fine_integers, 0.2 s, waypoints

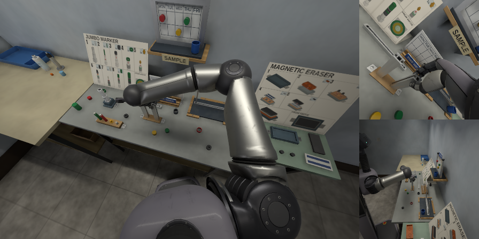R 500 39 941, 0 0 -100, 88 -47 0, 12, tips 13 27 105, 20 51 106, 6 52 105, -8 34 51. Base. Head -12 59. Camera 117 -15 1410, 50 -10 -86, -20 -98 0
50036,3922,94128,-26909,-16186,-38,1222,1286,2667,10454,1972,5138,10561,551,5159,10519,-806,3420,5079,0,0,0,-2056,10283

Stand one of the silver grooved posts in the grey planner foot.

50033,3982,94514,-26908,-16186,-31,0,1358,3298,10304,1905,4716,10445,533,4837,10415,-807,3420,5000,0,8,1,-2054,10283
